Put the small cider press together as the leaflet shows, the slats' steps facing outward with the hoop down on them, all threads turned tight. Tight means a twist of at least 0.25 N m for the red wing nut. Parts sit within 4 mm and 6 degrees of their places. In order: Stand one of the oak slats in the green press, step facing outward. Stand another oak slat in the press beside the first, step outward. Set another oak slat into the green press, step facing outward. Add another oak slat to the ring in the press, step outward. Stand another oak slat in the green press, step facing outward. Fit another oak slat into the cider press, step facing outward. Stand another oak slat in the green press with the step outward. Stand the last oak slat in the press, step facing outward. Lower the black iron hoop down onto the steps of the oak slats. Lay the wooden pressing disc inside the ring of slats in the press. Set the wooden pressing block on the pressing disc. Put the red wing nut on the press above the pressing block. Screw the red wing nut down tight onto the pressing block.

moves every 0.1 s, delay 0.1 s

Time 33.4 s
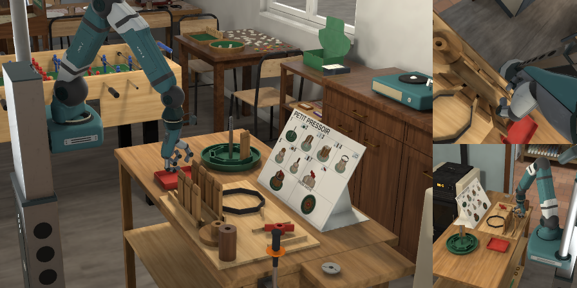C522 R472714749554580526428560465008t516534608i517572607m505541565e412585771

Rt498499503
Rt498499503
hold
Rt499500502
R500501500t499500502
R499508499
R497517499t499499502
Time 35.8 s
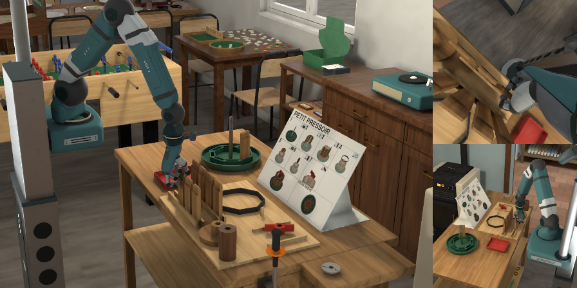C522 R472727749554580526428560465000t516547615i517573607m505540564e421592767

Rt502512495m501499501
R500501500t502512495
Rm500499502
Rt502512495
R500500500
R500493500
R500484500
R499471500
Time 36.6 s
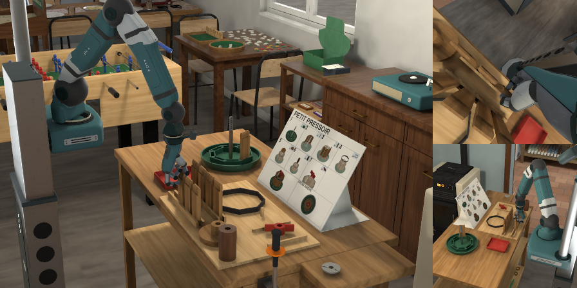C522 R472726749554580526428560465000t516551617i516575608m506540564e420591767

R499460500
R500450500m499500499
R501443500m499501498
R501439500m499501497
R502439503500497500500
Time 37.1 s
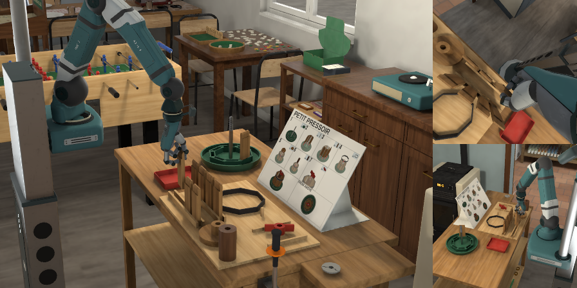C522 R472704749554580526428560465000t516551616i516576608m505540564e405582774

R509446515500487500500t501510494m500499499
R517457529500476500500m501498502
R525475543500466500500
R529490551500459499500
R530498554499455499500m500501502
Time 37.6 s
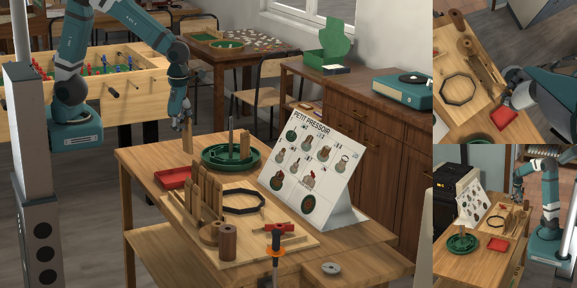C522 R477679761544580541442560445000t516552616i516576608m505540562e394578781

R530500556499454499500m500501503
R530500557499454499500
R531501557499455498500m500501504
R531501557499455498500
R530501557499456498500m500500504
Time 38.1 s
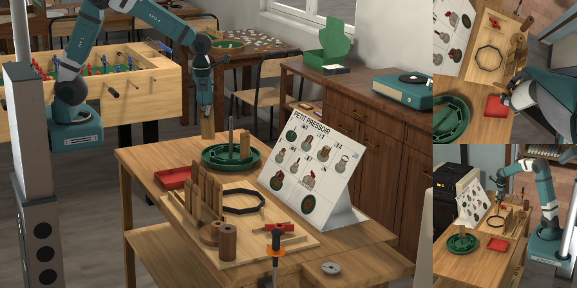C522 R491679790502580560501560420000t516552616i516576608m506541564e406581785

R530501556499457498500
R530501556499457498500
R530501556499458498500
R531501556499458498500
R531501556499459497500
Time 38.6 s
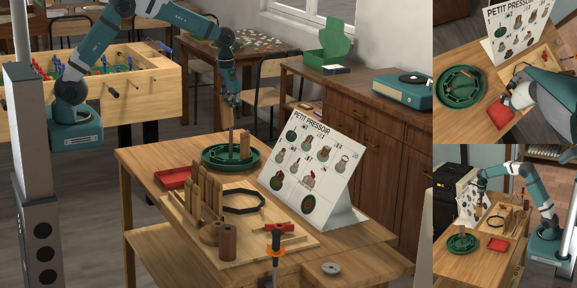C522 R505679818461581543559558444000t516552616i516576608m505541566e423591795

R530502555499460497500
R530503555499460497500
R530507553499461498500
R526523544499469499500
R520542533499478500500
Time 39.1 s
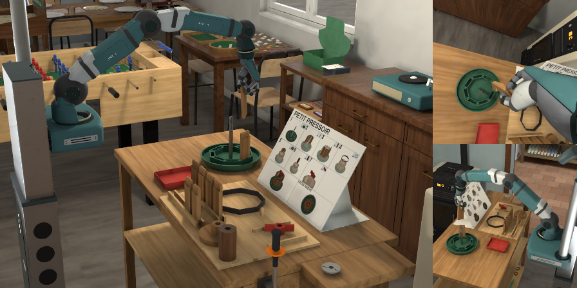C522 R521679845445583505583555497000t516552616i516576608m505541566e441613810

R512555518499488501500
R506561507499495502500
R503557502
R502550501500500501500
R501538501
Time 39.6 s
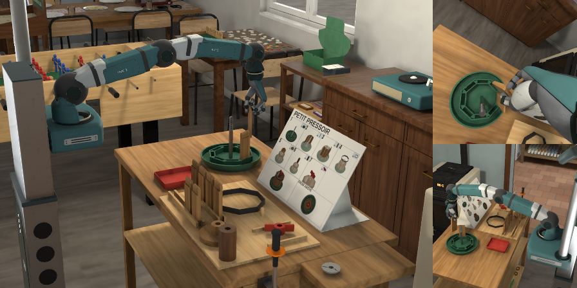C522 R526705854443582491581557514000t516552616i516576608m505541566e451638817

R501527500500500501500
R501513500
hold
hold
R500500500
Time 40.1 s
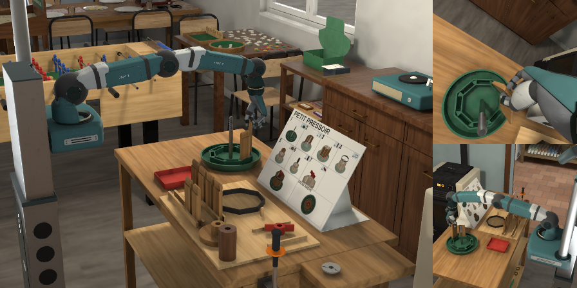C522 R527718854442581491580559514000t516552616i516576608m505541566e453646818

hold
R500501498500500501500
R500502496499499501500
R500504496
R499505498500499501500
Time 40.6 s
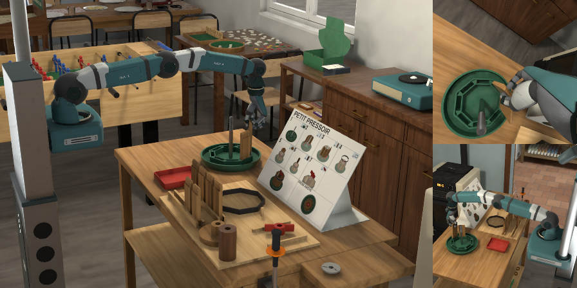C522 R527718853442581490580559514000t516552616i516576608m505541566e453648818

R499505499
R499506499500499501500
R500506499
R500506500500500500500
R500506500
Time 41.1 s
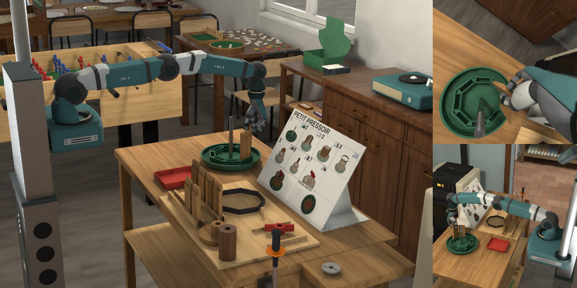C522 R527721852441580489578560515000t516552616i516576608m505541566e453650818

R500505500
R500505500
R500505501
R499506501
R499506501
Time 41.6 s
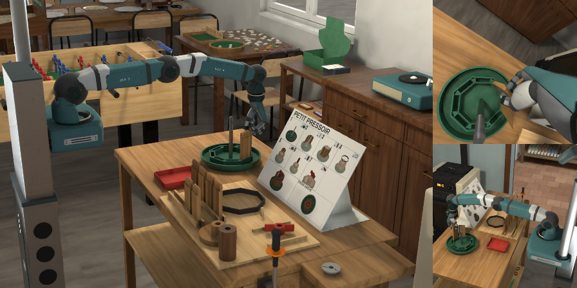C522 R527724852441580489579560514000t516552616i516576608m505541566e453652818

R500505501
R500503501
hold
R500500500
hold
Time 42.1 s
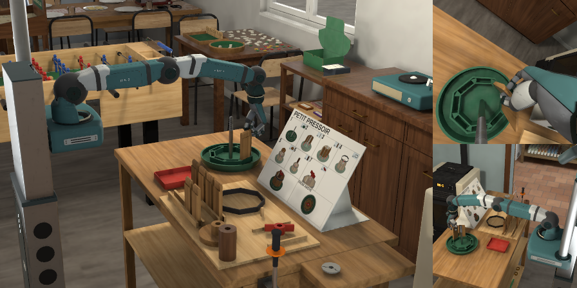C522 R526726853441580489579560514000t516552616i516576608m506541566e453653818

hold
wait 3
R501500500t499483505i501498500m501503508
R502500500500500499500t499460507i501494498m501503506
R503500500t499468506i501492497m501503502
R503499500501500499500t500482501i501492498m500500497
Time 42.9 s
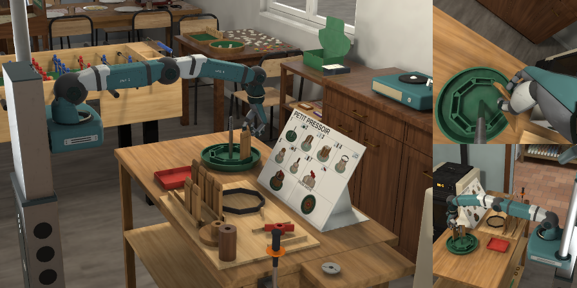C522 R527726853441580489579560515013t515530622i517572607m506543572e454653818

R502499500t501499497m500500497
R502496501500500499500t500490494i499504502m500500505
R501490500t501497486
R500481500500500499500t501500486
R500469500501500499500t501505490
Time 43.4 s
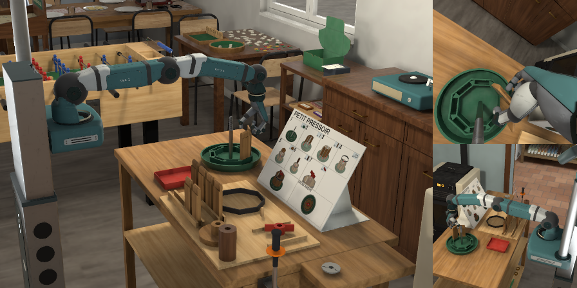C522 R528723853442581490580558515026t516517614i517572607m507544574e454653818

R499459498501502498500t499497503i501497499m500500499
R495454487501509499500t500501499i500500501m499500500
R488456473501517499500i500501500
R481471458501526500500
R476487449501532501500
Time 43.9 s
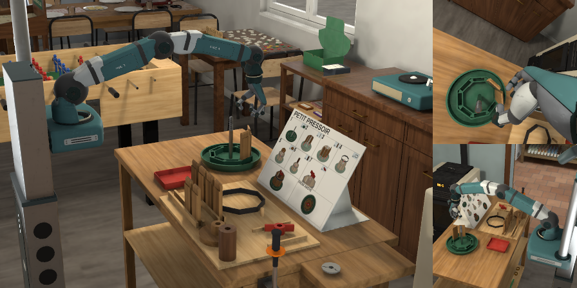C522 R525702846444583501583556502023t517520608i517572608m506544574e449629814

R474498445501535502500
R474501444501537502500
R474501443501537502500
R474501443501537502500
R475501443501538501500
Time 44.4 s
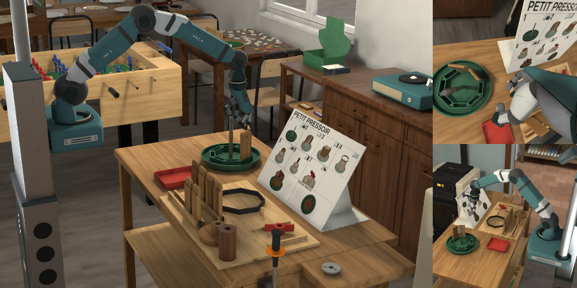C522 R512701819455581537566558452023t517521607i517573607m506544574e437603798

R475501443501539501500
R475501443501539502500
R475501442501539502500
R475501442501540502500
R475501442501541501500
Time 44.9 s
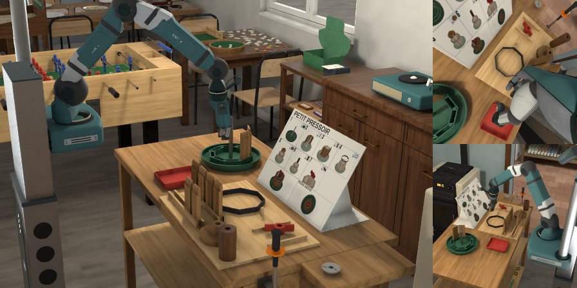C522 R500701790490580559518560422023t517521607i517573607m506544574e425592786

R475501442501541501500
R475502442501541501500
R475502442501540502500
R476502442501540501500
R476502443501540501500
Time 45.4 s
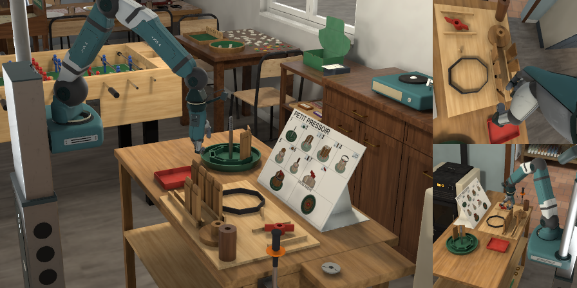C522 R488701760531580552460560431023t517521607i517573607m506544574e415586775

R476505446501539501500
R481516455500532501500
R486527467500523501500
R493530482500513501500
R498524493500506500500
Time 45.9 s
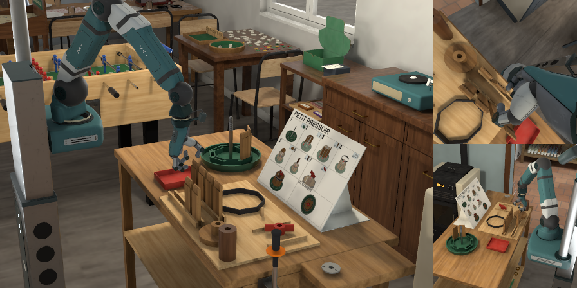C522 R478709736553580528429560464023t517521607i517573607m506544574e413587766

R500514499
hold
hold
hold
R500500500t500511500m500499495
hold
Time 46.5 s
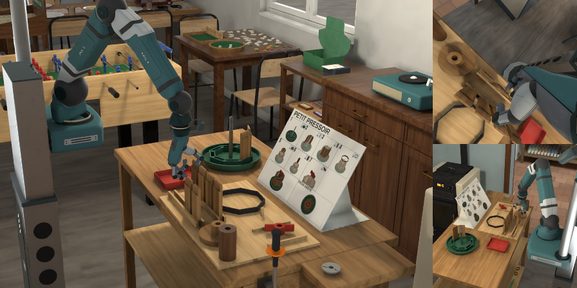C522 R478714735554580526428560466023t517521607i517573607m506544574e416590764

Rt500511499
Rt500507500m500499496
hold
Rt499502501m500499497
Rt499501502m500498497
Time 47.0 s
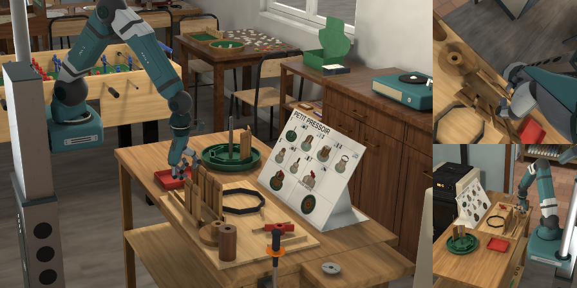C522 R478714735554580526428560465008t516534607i517573607m506542567e416590764

Rt499500503m500498497
Rt499499503
Rt499499503
Rt499499503
Rt499499502
R500501500t499499502
R498508499t499499502
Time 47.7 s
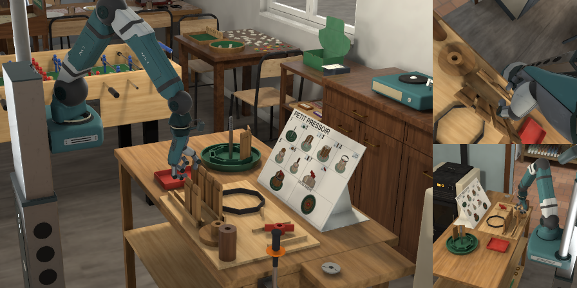C522 R478714735554580526428560465009t514533612i517573607m506540564e416590764

R497516499
R497524499t499500501
R499527499t499500501
R501523500t499500501
R503516501t499499501
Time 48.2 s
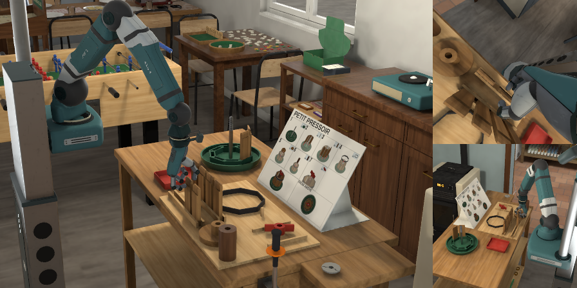C522 R477724735554580526428560465010t513532614i517573607m506540564e421594761

R502508502t500499501
Rt500499501
hold
Rt500500501
Rt500501501
Rt502508500
Rt502512498
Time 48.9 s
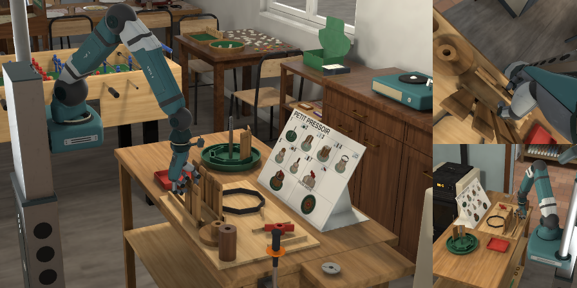C522 R478727735554580526428560465010t513531616i517573607m506540564e424596760

Rt502512498
Rt502512497
Rt503512496
Rt503512496
Rt502512496
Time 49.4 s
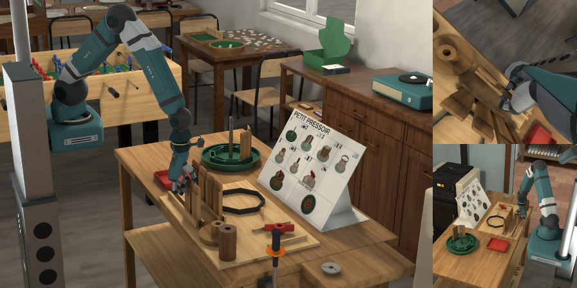C522 R478727735554580526428560465000t515546614i517573607m506540564e424596760

Rt502512495m499500500
Rt502512495
Rm499499501
Rt502512495
Rm501498502
R499500500
R499493500
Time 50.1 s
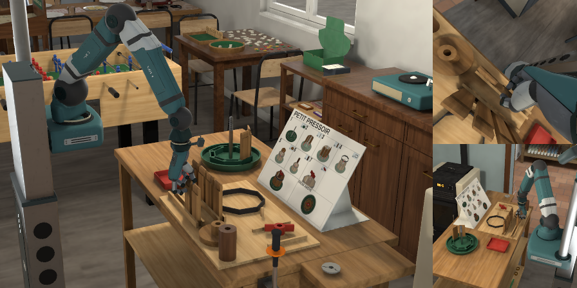C522 R478727735554580526428560465000t516550616i516574607m505540564e423596760

R500483499t498513494
R500469499
R499458500t499513493
R500447500t500513493
R501440500
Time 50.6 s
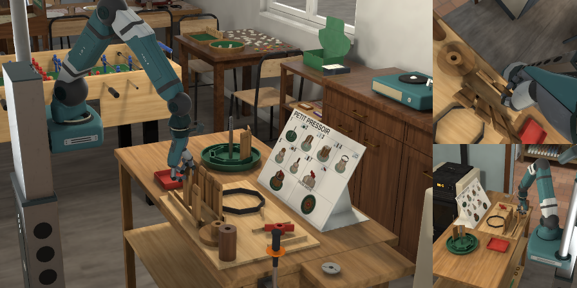C522 R478712735554580526428560466000t514552616i516576607m506539564e417590763

R501436502500499500500i501496500
R502437507500495500500
R508448522500483500500
R514462538500469500500
R519480551500458500500
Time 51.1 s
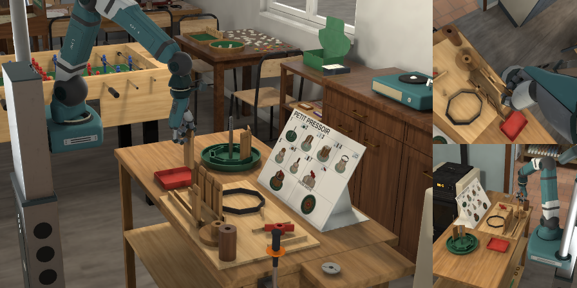C522 R480682741550580534435561454000t514553617i516576608m506539564e401581773

R520493558499453499500
R520499560499452499500
R520500561499451499500
R520501561499451499500
R520501560499451499500
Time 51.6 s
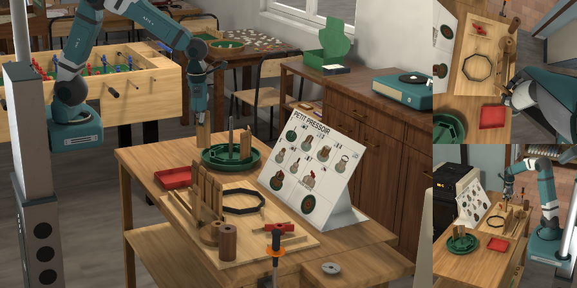C522 R488679772509580559492560420000t514552617i516576608m506539564e403580780

R519501560499451498500
R519501561499451498500
R520501561499451498500
R520501561498451498500
R520501561498451498500
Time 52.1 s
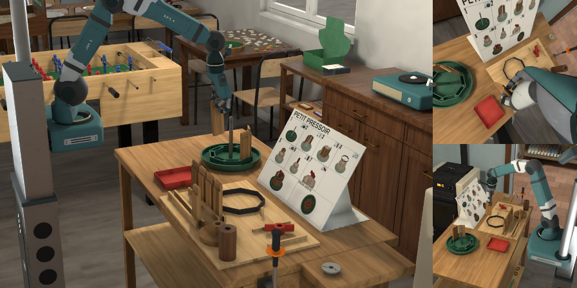C522 R497679803462582543558558443000t514553617i516576608m506539564e414585788

R520501562498451498500
R521501562498452498500
R521502562498452497500
R521502562498452497500
R521501561498453497500
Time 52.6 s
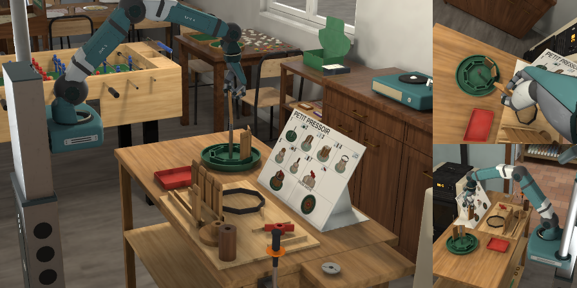C522 R507679833446584497584554508000t514553617i516576608m506539564e428596802

R522502561498454497500
R522506560498455497500
R520522552498462498500
R516539540498471499500
R510555522498484501500
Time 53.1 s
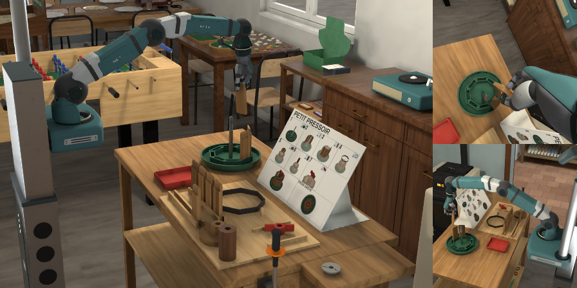C522 R518685860467584458557553562000t514553617i516576608m506539564e441619820

R505561509499494502500
R503558502499499502500
R502550501
R502539501500500501500
R501527500
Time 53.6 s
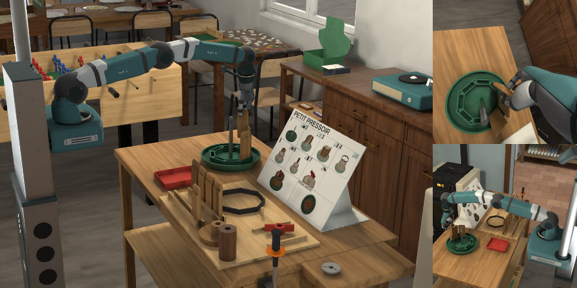C522 R521713864468582453549557566000t514553617i516576608m506539565e448641826

R501514500500500500500
hold
R500500500
hold
hold
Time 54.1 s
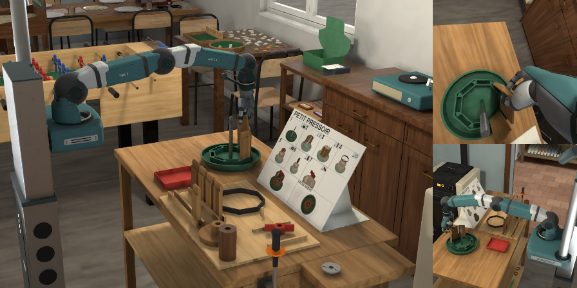C522 R521718864468582453549557566000t514553617i516576608m506539565e449646826

R500500500500501500500
R500501499500504501500
R500502497499506501500
R500503497499505501500
R500505498500504501500
R500506499500503501500
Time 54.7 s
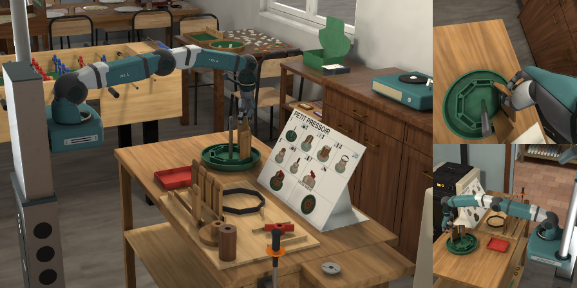C522 R521719863464581455552558563000t514553617i516576608m506539565e449648826

R500505499
R500505500
R500506500500500500500
R500506500
R500506500
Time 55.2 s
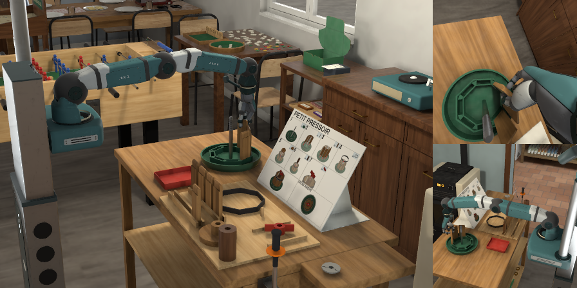C522 R521722863462581455553559561000t514553617i516577608m506539564e450651826

R500505500
R500506500
R500506500
R500505500
R500504500
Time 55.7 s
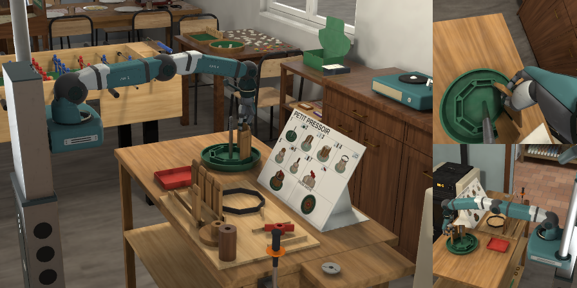C522 R521725863462581455553559561000t514553617i516577608m506539564e450652826

hold
hold
Rt499490503i500498500m501504510
R501501501500500499500t501459507i500495499m501504508
R502501502501500499500t501466506i501492497m500504504
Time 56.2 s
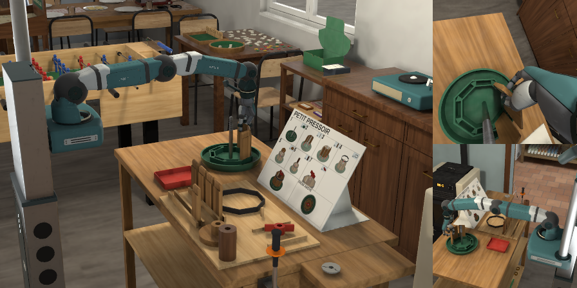C522 R521726863462581455554558561000t514552617i516576608m506540565e450653826

R502500502t502478502i501492497m500501498
R501498501500500499500t502497496i501494498
R501495501t500487496i499504502m500500505
R501487501501500499500t500494490
R500479500t500500486
